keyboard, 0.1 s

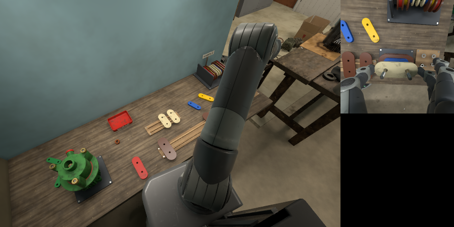R 425 697 690, -6 99 12, 84 -1 55, 109, tips 0 -70 176, 30 99 175, 0 63 178, -30 95 176. Base. Head -23 55. Camera 853, 0 82 57, 100 0 0

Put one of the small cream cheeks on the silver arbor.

> f6 i2 j1 x15
